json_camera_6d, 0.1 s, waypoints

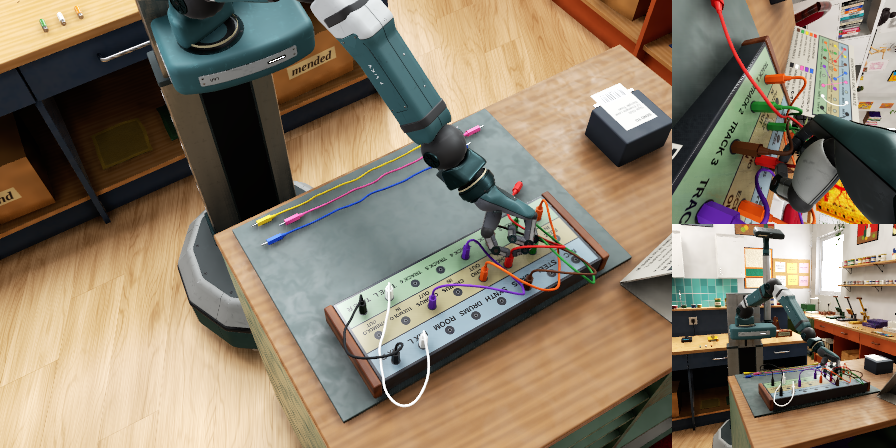R 310 60 1227, 8 97 22, 100 -7 -5, 0, tips 17 36 107, 19 52 109, 6 45 63. Base. Camera 1147, -7 -58 -81
{"arm": {"position": [0.310, 0.060, 1.227], "rotation": [0.029, -0.221, 0.975, 0.996, -0.073, -0.046], "gripper": 0.000, "thumb": [0.017, 0.036, 0.107], "index": [0.019, 0.052, 0.109], "middle": [0.006, 0.045, 0.063]}, "base": [0.000, 0.000, 0.000]}

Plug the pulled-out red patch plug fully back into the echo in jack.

{"arm": {"position": [0.309, 0.061, 1.227], "rotation": [0.026, -0.222, 0.975, 0.997, -0.071, -0.042], "gripper": 0.000, "thumb": [0.019, 0.039, 0.103], "index": [0.019, 0.055, 0.104], "middle": [0.006, 0.044, 0.070]}, "base": [0.000, 0.000, 0.001]}
